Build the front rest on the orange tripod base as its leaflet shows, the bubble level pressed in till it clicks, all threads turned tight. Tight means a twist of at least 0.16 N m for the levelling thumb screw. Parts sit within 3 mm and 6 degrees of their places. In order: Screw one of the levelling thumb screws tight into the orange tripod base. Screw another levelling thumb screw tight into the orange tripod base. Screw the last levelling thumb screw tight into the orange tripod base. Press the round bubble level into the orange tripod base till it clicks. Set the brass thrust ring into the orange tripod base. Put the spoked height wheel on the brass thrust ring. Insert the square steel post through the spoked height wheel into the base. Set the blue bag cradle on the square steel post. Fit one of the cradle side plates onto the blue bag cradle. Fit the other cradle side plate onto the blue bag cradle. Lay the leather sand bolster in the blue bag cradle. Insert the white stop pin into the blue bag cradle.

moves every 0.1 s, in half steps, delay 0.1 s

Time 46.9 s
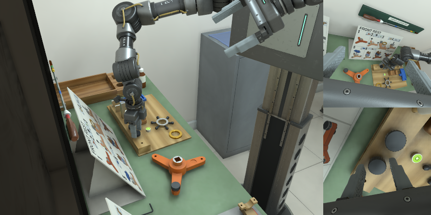C534 R469696494500600500530500595044e464590543 L533563420418556509487466593110e627535367

hold
R500500500
R500500500500500500477
hold
hold
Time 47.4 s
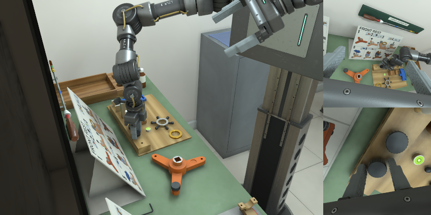C534 R469697494500600500530500595033e464591543 L533563420418556509487466593110e627535367

hold
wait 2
R500492500
R500480500
R500464500
R501452498e493464507
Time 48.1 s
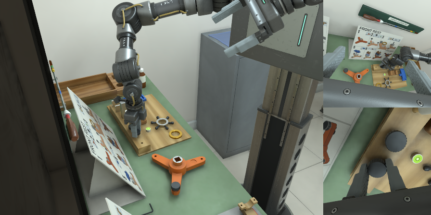C534 R469696494500600500530500595031e464590543 L532563420418556509487466593110e627535367

R507454493500488500500
R512464484500476500500
R518478476500466500500
R520490472500464500500
R520496472500462500500
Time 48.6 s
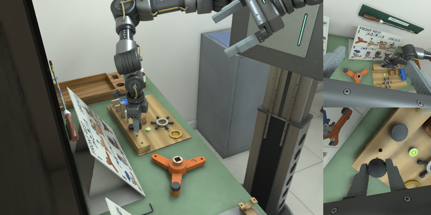C534 R472686491500600500513500599031e462584542 L533563420418556509487466593110e627535367

R520498472500460500500
R522498473500460500500
R522500473500462500500
R522500473500462500500
R519502474500462500500
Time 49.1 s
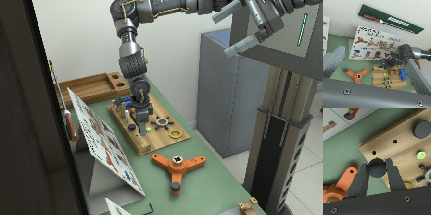C534 R477686484500600500482500598031e463584534 L533563420418556509487466593110e627535367

R519502474500460500500
R519502474500460500500
R522502473500462500500e506496464
R522504473500462500500e508496462
R520504472500462500500e507496467
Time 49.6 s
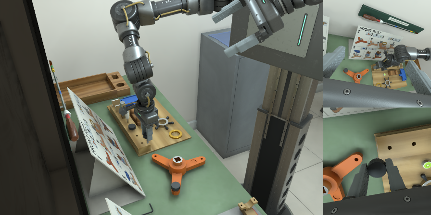C534 R482686477500600500449500586031e464584525 L532563420418556509487466593110e627535367

R520504472500462500500e509502468
R520506472500460500500e509500468
R521508475500462500500e511502464
R521510475500464500500
R518512479500468500500
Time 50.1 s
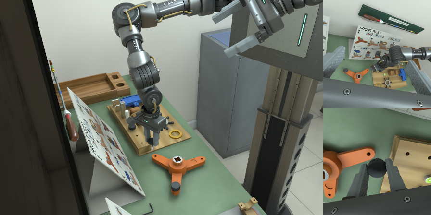C534 R487688470500600500421500561031e466584516 L533563420418556509487466593110e627535367

R514514483500476500500
R508514488498484499500
R503508495
R500502500500498500500
hold
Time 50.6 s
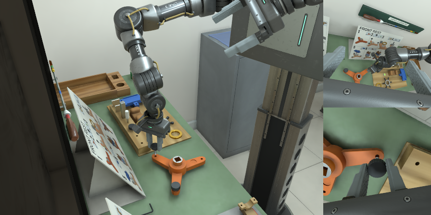C534 R489691466500600500412500548031e468586511 L533563420418556509487466593110e627535367

hold
hold
R502500501
R502504501
R500510500
R500512500
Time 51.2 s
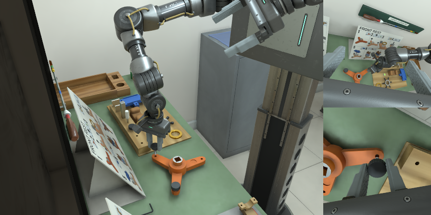C534 R489691466500600500412500548031e468586511 L533563420418556509487466593110e627535367

R500512500
R500512500
R500512500
R500510500
R500510500
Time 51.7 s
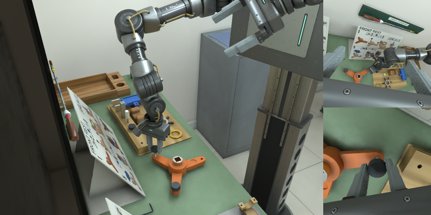C534 R489695466500600500412500548031e469588511 L533563420418556509487466593110e627535367

R500510500
R502512501
R502512501
R500512500
R499512502
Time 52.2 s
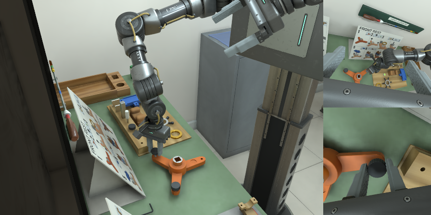C534 R490697466500600500412500548031e470590510 L533563420418556509487466593110e627535367

R500510500
R500506500
R500500500
hold
hold
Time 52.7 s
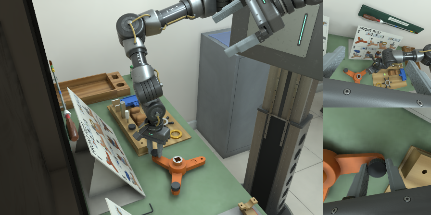C534 R489699466500600500412500548031e470591510 L533563420418556509487466593110e627535367

hold
hold
hold
R500500500501542498500
R500500500501584498500
R500500500500604500500
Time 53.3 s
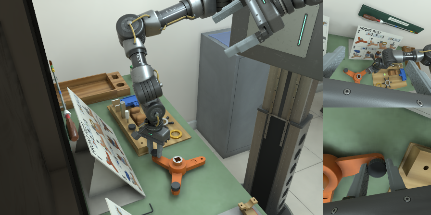C534 R489699466501600501423500563031e470592511 L533563420418556509487466593110e627535367

R500500500500604500500
R500500500500606500500e500518514
R500500500500606500500
R500500500500606500500
R500500500500606500500
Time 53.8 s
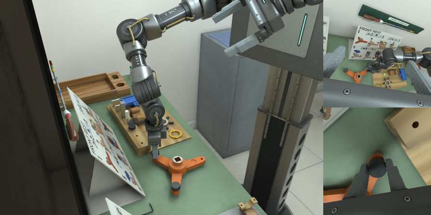C534 R489699466501600500505500600031e470598515 L533563420418556509487466593110e627535367

R500500500500606500500
R500500500500606500500e502518511
R500500500500606500500
R500500500500600500500
R500500500500578500500
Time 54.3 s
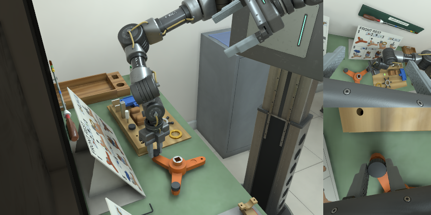C534 R489699466500600499583500556031e471603518 L533563420418556509487466593110e627535367

R500500500500554500500
R500500500500540500500
R500500500500536500500
R500500500500534500500
R500500500500538500500e500498500
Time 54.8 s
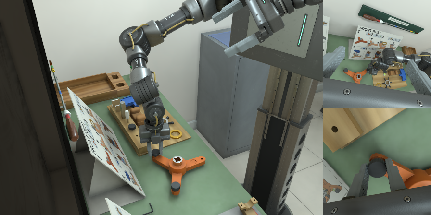C534 R489699466500600499599500514031e472606519 L533563420418556509487466593110e627535367

R500500500500562500500
R500500500500588500500e501500498
R500500500500602500500
R500500500500598500500e502506501
R500500500500564500500
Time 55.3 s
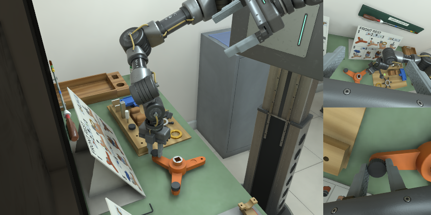C534 R489699466500600500590500457031e472607520 L533563420418556509487466593110e627535367

hold
R500500500500504500500
hold
hold
R500500500500478500510
R500500500500450500500
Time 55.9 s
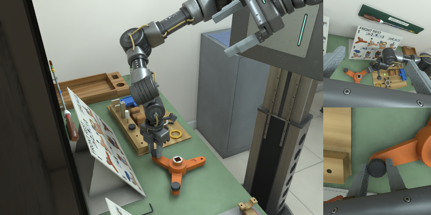C534 R489699466500600500575500434031e472608520 L533563420418556509487466593110e627535367

R500500500500418500500
R500500500500396500500
R500500500500386500500e493476493
R500500500500382500500
R500498500500382500500
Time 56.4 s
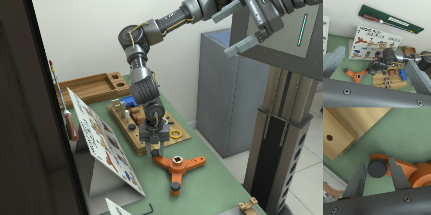C534 R489699466500600499600500509041e471604519 L533563420418556509487466593110e627535367

R502500501500382500500e495474485
R500500500500382500500
R500498500500382500500
R500500500500380500500
R501500498498382499500
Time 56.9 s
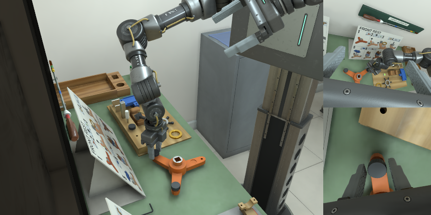C534 R489699466501600500541500591041e470598515 L533563420418556509487466593110e627535367

R500500500500384500500e498474485
R502498501500384500500
R502498501500382500500
R502500501500380500500e501472479
R498500499500380500500
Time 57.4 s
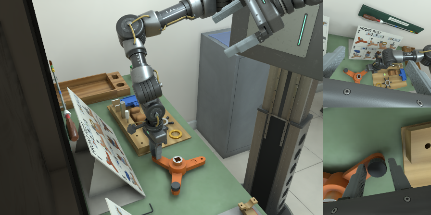C534 R490699466501600501442500581041e470593511 L533563420418556509487466593110e627535367

R500500500500384500500e501488491
R500500500500382500500
R499500502500382500500e499498502
R500498500500382500500e500498500
R499500502500382500500e498504506
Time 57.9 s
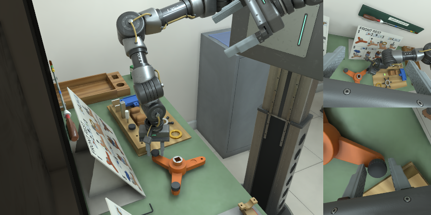C534 R489699466500600501400500490041e471589507 L533563420418556509487466593110e627535367

R500500500500382500500
R500500500500394500479e500502500
R501498498500452500500
R499500502500520500500
R499500502500574500500
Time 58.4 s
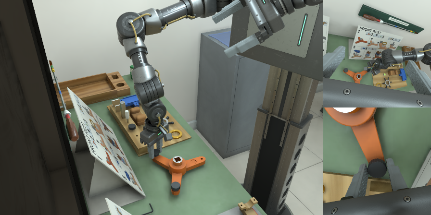C534 R489699466499600501432500426031e470589508 L533563420418556509487466593110e627535367

R499500502500604500500
R499500502500616500500
R500500500500620500500
R500500500500618500500
R500500500500618500500
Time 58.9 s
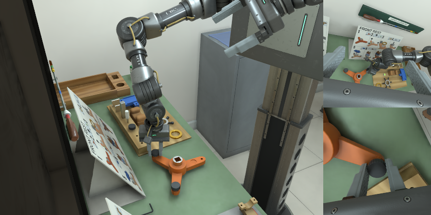C534 R489699466500600501400500500031e470595512 L533563420418556509487466593110e627535367

R502500501500618500500
R502500501500618500500e501520517
R502500501500618500500
R502500501500618500500
R502500501500620500500
